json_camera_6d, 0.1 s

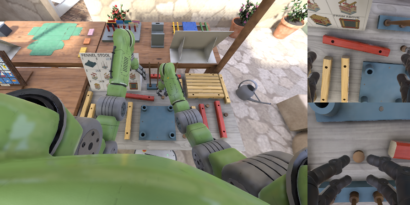R 76 -72 856, 0 44 90, -100 -1 1, 25, tips 18 -21 147, 18 20 147, -18 20 147, -18 -20 147. L -131 -168 719, 0 44 90, 100 -5 2, 126, tips 18 74 147, 18 -74 147, -18 -74 147, -18 74 147. Base. Camera 815, 0 -44 -90
{"right": {"position": [0.076, -0.072, 0.856], "rotation": [-0.014, 0.898, -0.440, -1.000, -0.013, 0.006], "gripper": 0.025, "thumb": [0.018, -0.021, 0.147], "index": [0.018, 0.020, 0.147], "middle": [-0.018, 0.020, 0.147], "ring": [-0.018, -0.020, 0.147]}, "left": {"position": [-0.131, -0.168, 0.719], "rotation": [-0.051, -0.896, 0.442, 0.999, -0.047, 0.021], "gripper": 0.126, "thumb": [0.018, 0.074, 0.147], "index": [0.018, -0.074, 0.147], "middle": [-0.018, -0.074, 0.147], "ring": [-0.018, 0.074, 0.147]}, "base": [0.000, 0.000, 0.000]}

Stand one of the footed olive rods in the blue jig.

{"right": {"position": [0.077, -0.067, 0.866], "rotation": [-0.014, 0.898, -0.440, -1.000, -0.013, 0.006], "gripper": 0.024, "thumb": [0.018, -0.021, 0.146], "index": [0.018, 0.020, 0.147], "middle": [-0.018, 0.020, 0.147], "ring": [-0.018, -0.020, 0.147]}, "left": {"position": [-0.131, -0.168, 0.719], "rotation": [-0.051, -0.895, 0.442, 0.999, -0.047, 0.021], "gripper": 0.126, "thumb": [0.018, 0.074, 0.147], "index": [0.018, -0.074, 0.147], "middle": [-0.018, -0.074, 0.147], "ring": [-0.018, 0.074, 0.147]}, "base": [0.000, 0.000, 0.000]}
